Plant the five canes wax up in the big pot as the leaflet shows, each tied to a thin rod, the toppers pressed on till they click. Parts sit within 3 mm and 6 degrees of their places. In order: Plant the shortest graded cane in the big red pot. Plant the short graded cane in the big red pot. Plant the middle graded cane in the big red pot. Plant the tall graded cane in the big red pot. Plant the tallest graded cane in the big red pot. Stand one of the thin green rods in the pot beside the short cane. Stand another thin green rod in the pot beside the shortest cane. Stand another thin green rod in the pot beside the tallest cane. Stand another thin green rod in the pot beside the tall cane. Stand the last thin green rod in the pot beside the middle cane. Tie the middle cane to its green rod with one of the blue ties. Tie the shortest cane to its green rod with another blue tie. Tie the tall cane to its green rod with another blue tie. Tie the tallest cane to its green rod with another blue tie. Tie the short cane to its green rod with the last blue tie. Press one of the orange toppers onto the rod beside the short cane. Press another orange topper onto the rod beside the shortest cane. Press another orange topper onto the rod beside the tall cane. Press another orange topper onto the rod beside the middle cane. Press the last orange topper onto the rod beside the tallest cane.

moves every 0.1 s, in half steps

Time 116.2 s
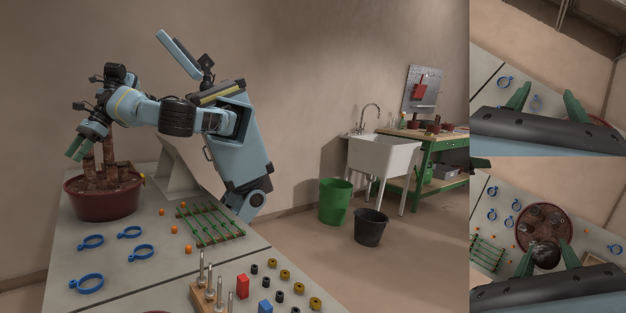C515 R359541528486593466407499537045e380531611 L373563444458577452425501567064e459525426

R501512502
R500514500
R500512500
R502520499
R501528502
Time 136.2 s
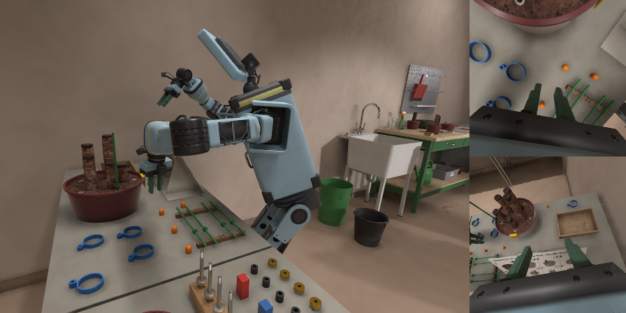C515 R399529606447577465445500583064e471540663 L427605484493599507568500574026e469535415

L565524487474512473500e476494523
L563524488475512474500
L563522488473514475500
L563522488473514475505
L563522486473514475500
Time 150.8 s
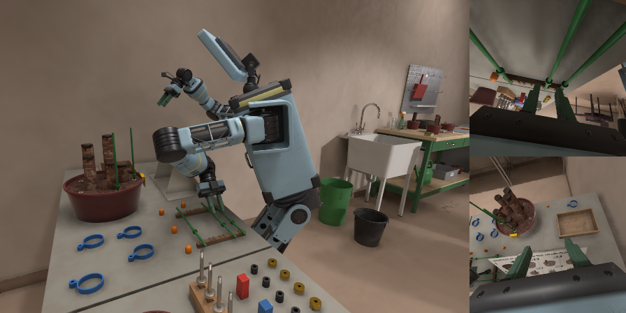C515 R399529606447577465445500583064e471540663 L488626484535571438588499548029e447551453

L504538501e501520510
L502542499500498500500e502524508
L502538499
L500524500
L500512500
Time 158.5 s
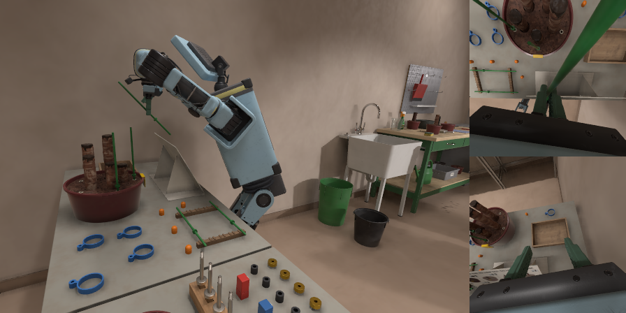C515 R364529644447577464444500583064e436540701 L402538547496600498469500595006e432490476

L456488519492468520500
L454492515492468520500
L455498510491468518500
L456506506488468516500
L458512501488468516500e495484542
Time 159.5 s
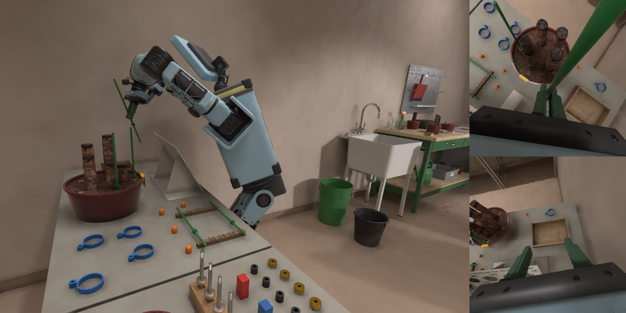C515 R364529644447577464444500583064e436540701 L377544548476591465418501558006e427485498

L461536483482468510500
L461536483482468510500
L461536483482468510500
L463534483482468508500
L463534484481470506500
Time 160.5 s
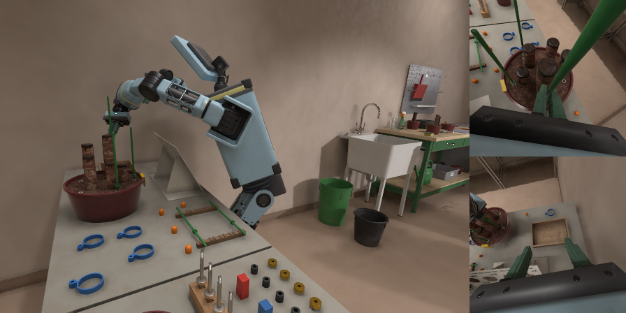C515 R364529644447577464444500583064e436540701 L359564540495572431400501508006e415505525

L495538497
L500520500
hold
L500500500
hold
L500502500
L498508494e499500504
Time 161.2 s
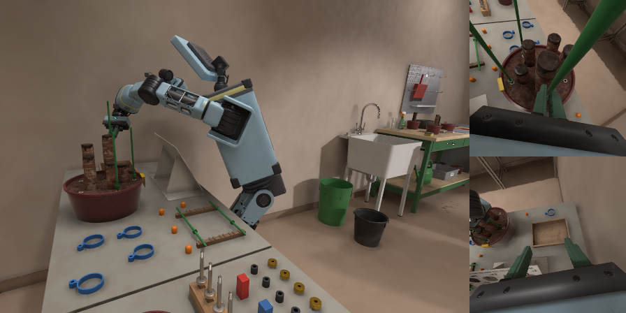C515 R364529644447577464444500583064e436540701 L358569540496571430400501506006e414509527

L496518489
L497526490
L499534496
L500534500
L501530502
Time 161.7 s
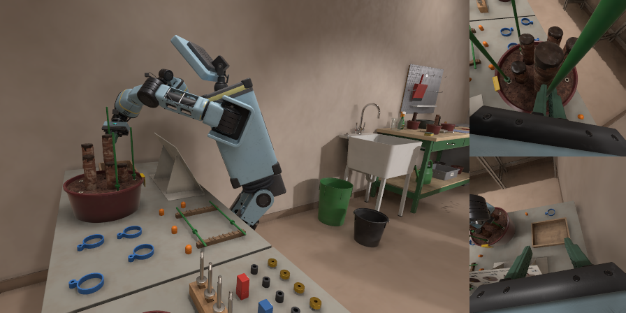C515 R364529644447577464444500583064e436540701 L358576538496571430400501506006e413512526

L500516500
L500506500
hold
hold
L500518500
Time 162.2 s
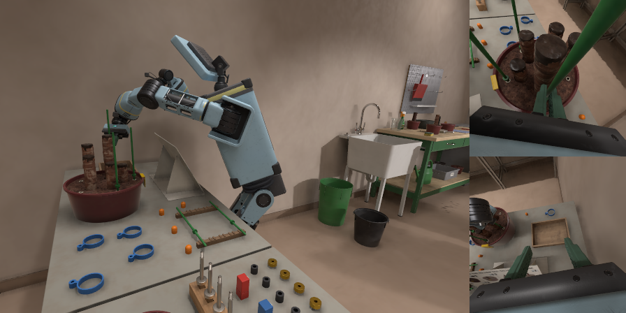C515 R364529644447577464444500583064e436540701 L358579539496571430400501506006e412513527

L500538500
L500554500
L500558500
L500552500
L500540500e492536496
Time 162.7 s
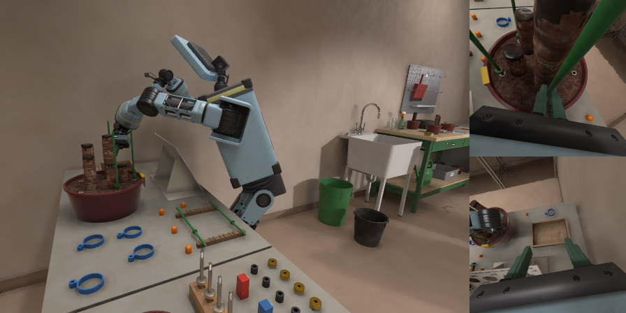C515 R364529644447577464444500583064e436540701 L358592539496571430400501506006e411521528

L500528500
L502520499
L500510500
hold
hold
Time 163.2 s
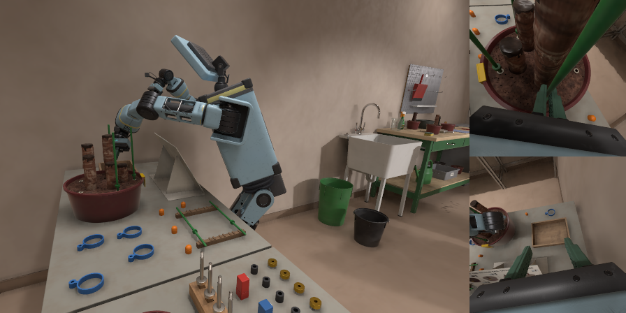C515 R364529644447577464444500583064e436540701 L358595539496571429400501506006e410525527

L500504500500500500500
L500504500500500500517
hold
hold
hold
R499498498500500500497 L501498504
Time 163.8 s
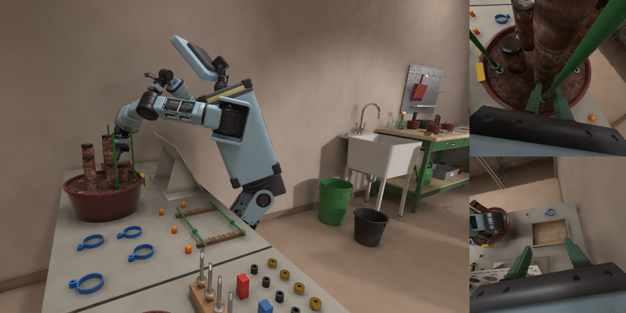C515 R364529644447577464444500583064e436540701 L358596539496571429400501506023e410525527

R499496492506494498500 L502488518
R501492485512488498496 L501472535
R500488475518482498500 L501444542504500501500
R498484469525478498495 L502418539508500499500
R499480465527476500500 L501400523515498499500
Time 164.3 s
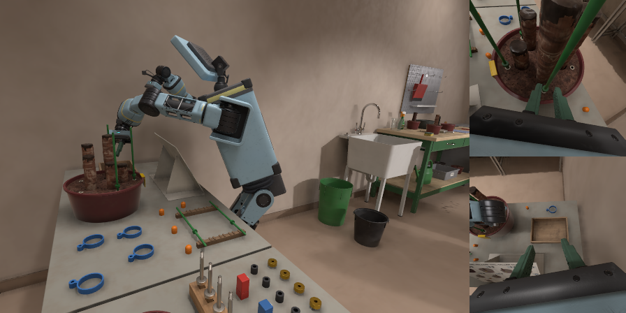C515 R364527639452582468434491575052e431535695 L358585547496573432400500506023e411520531

R499480465528474502495e474458466 L501396510516498499500
R497482465527474504500e483454474 L499392503516498499500
R498482467525474507496e488450476 L499394504516500499500
R498480469524474509500e491458478 L501392502517500501500
R496480468524472509496 L500392500519498500500
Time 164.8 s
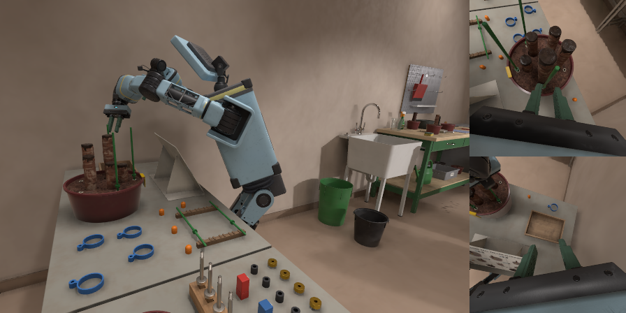C515 R364522631456587477421474555043e426523688 L358559548497582442400500506023e415504525

R496482468525472511500 L502394493518498498500
R493480466523472513495 L501396485518498498500
R494480468521472514500 L506402467521498500500
R496480470519472515497 L511412448523498499500
R496482470518474515500 L512430427523500501500
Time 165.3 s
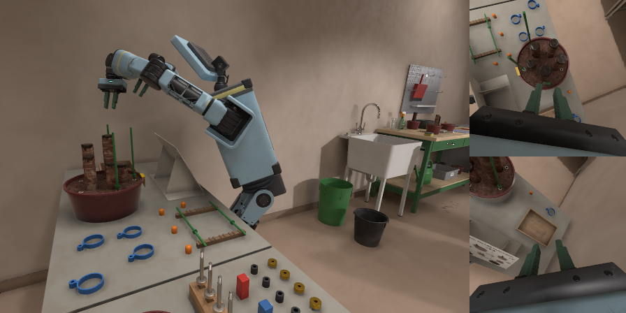C515 R362516622450585484414454523031e422518681 L360529542499592460400500504023e420492517

R495484472513478515500 L513450412523500499500
R495488478510484511500 L515472403521498500500e527482397
R496492489507488508500 L517486398519498500500e531488395
R498496494 L519496395518498498500
R501498497501498502503 L517502396518500498500
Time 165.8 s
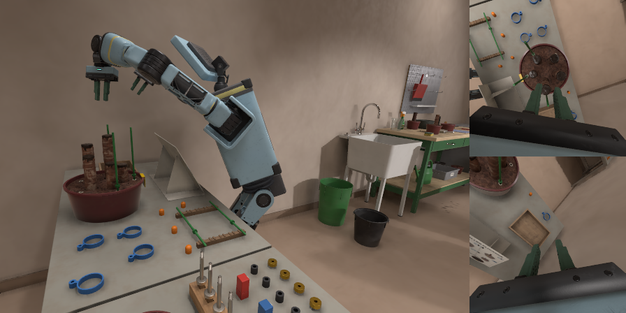C515 R361513617445582484417445506031e421516678 L363522516499598479400500503023e428488489

R500500500 L517510396519500500500
L516514400519498500500
R500500500500500500496 L515526411518498498500
L514536426516498499500
L508540453513500500500
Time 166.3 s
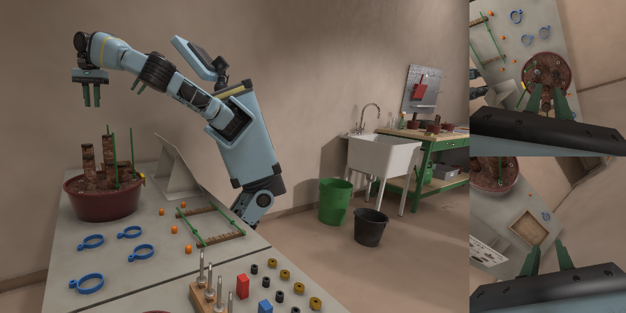C515 R361513617445582484417445506030e422516679 L367526493500600494400500502023e436496466

L502534480508500499500e513516475
L501522497
hold
L500500500
hold
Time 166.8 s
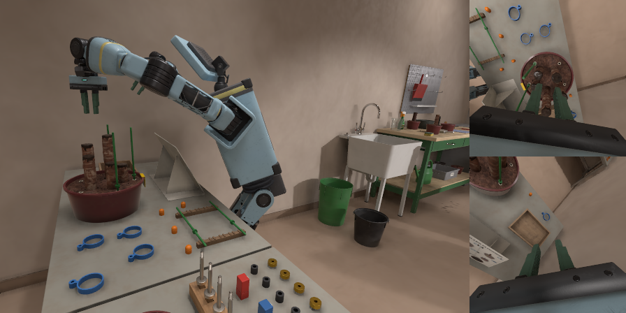C515 R361513617445582484417445506030e422516678 L368532489500600500400500502023e438498463

hold
hold
B500500502
B500500507
R500500500 B500500515
B500500523
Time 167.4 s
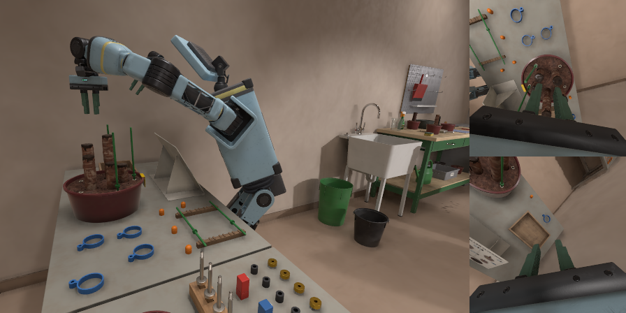C515 R360513613445582483417445503030e419516677 L370532484500600499400500499023e440498462

B500500531
B500500539
B501500546
B501500553
B501500559
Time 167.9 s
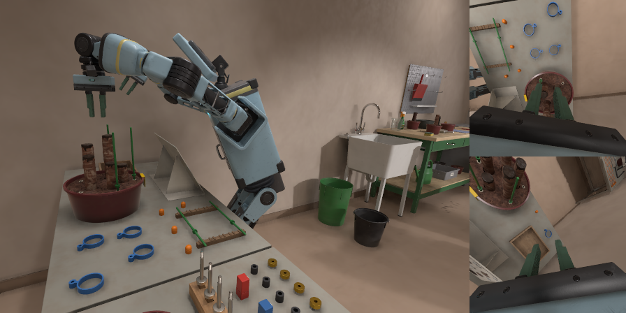C515 R356513588449582474417445489030e405516662 L387532463500600500402500482023e458498453

B500500564
B500500569
B501500573
B501500577
B501500581
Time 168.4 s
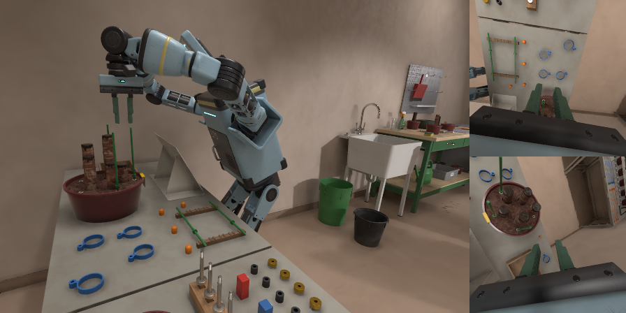C515 R358513547458582461423445468030e386516633 L422532436500600500410500457023e492498445

B501500582
B501500584
B501500584
B501500584
B500500584
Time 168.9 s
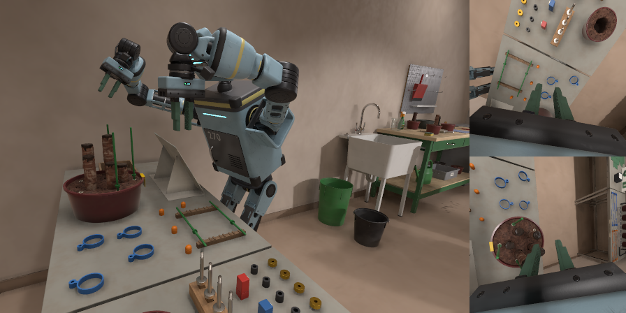C515 R374513503472582450437445445030e374516593 L469532416500600500428500431023e533498447

B500500582
B501500578
B501500574
L497500499500500500500 B501500572
B501500567
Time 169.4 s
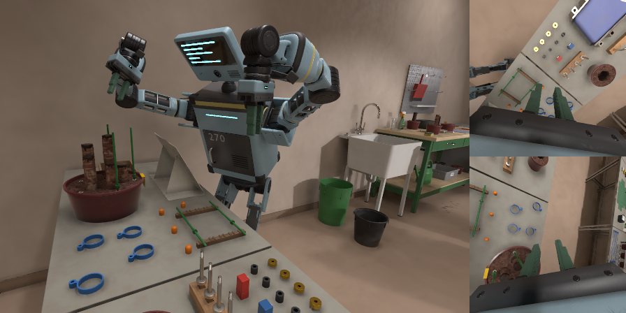C515 R400513469487582444455445430030e375516555 L515532412500600500450500413023e569498460

B500500562
B500500556
B500500549
B501500542
B501500534
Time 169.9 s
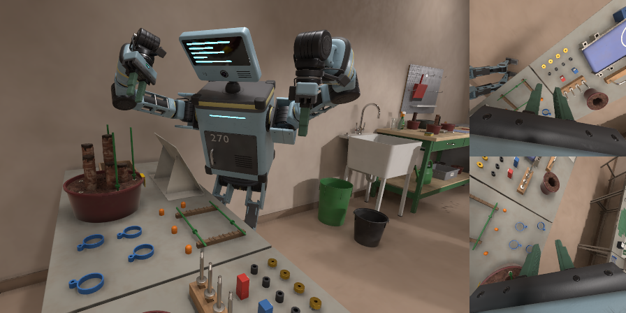C515 R420513452497582443468445423030e382516529 L544532417500600500466500406023e591498475

B500500526
B500500518
B500500511
hold
hold
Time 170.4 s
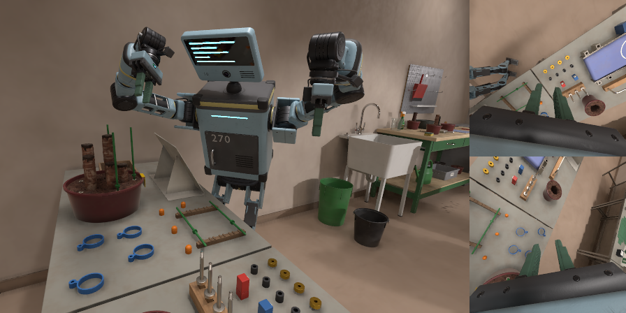C515 R428513447500582442472445421030e385516522 L554532419500600500472500404023e597498480

hold
hold
hold
R516500503503494501500
R534500508504486505500
R555500514507476508500e521484487
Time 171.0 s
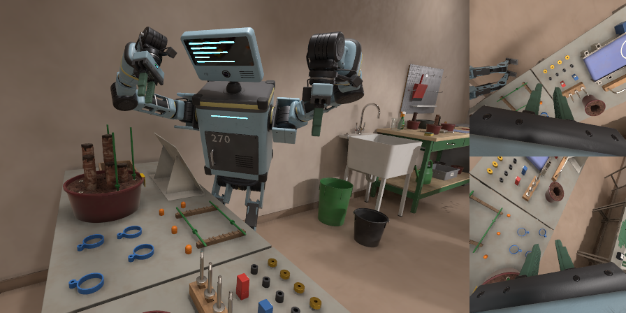C515 R430513448501582443475445420030e386516521 L553532419500600500472500404023e597498480

R569502518508470512500e525470488
R578500519509468514500e531468486
R578504519509466514500e537480478
R576502520508466512500e538478481 Le501496504
R571512519509466514500e532472490
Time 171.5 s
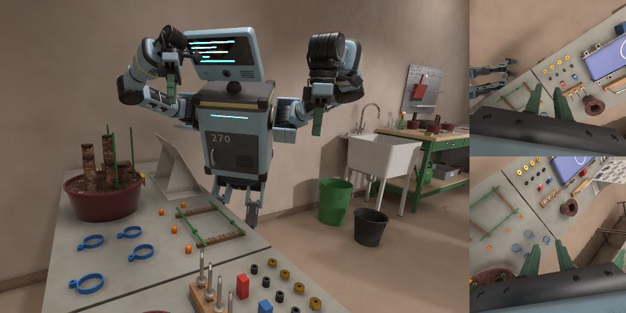C515 R451514453507587452508451413030e394509516 L554532419500600500472500404023e597498480

R566516521505466515500e529478491
R561520520503466516500e527492487
R553534521505468515500
R549534522503468516500
R543544522503466516500
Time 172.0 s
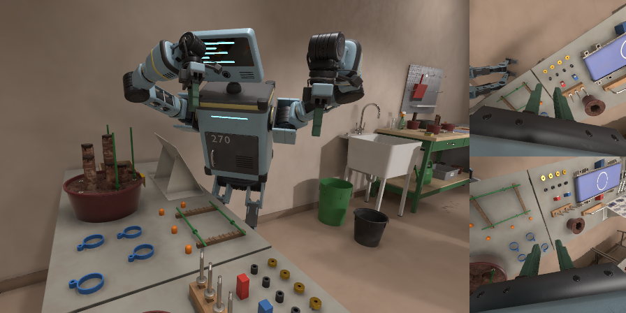C515 R467521458508590458542459419030e402507513 L553532419500600500472500404023e596498480

R536552522501466515500
R531560524499466515500
R527566525499466517500
R524570524497468518500
R520574523497468516500e494526496
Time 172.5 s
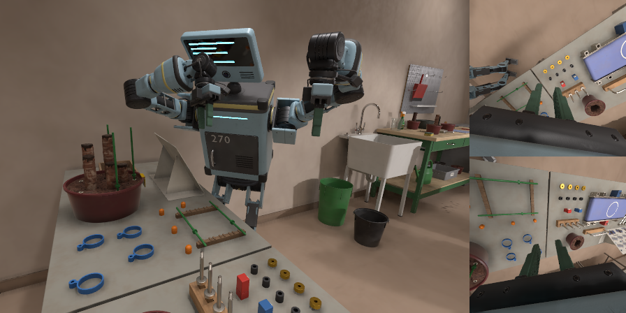C515 R475537464506591460570467437030e403514509 L553532419500600500472500404023e596498480

R518576524494466514500
R516578524494466514500
R518582524494468514500
R520578523492468515500
R521578525490466514500
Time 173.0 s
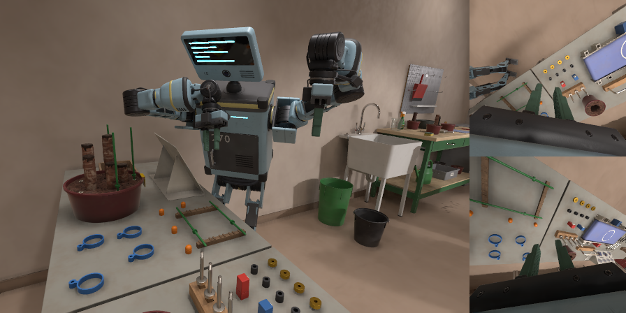C515 R480558470506590456590476463030e403523508 L553532419500600500472500404023e596497480

R521578525490466514500
R518580524489468512500
R520580523487468511500e504550494
R520580523487468511500
R523580524487468511500
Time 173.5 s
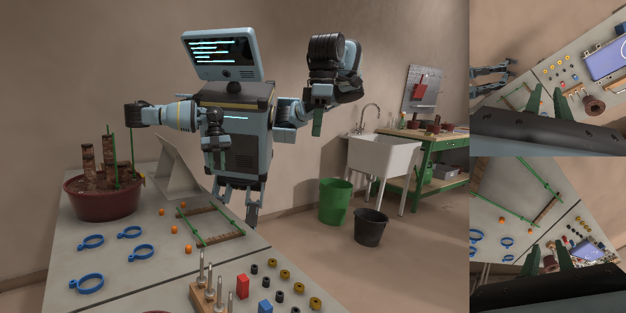C515 R485578475509586449598485492030e404534506 L553532419500600500472500404023e596498480

R523580524484466509500
R523582524483466507500
R523580524485468505500
R523582526484468503500
R523582526482466504500
